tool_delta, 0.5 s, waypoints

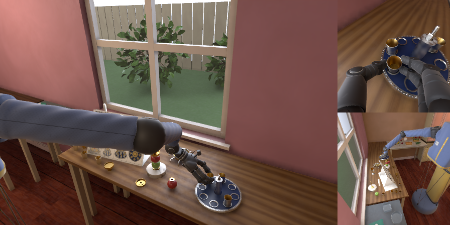R 189 850 927, 74 66 -14, -18 0 -98, 29, tips 0 -26 177, 15 25 178, -15 25 178. Base. Camera 898, -2 44 90, 100 4 0

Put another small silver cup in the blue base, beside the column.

R499500500500500500514t500492500i500507500m500507500 B500500500
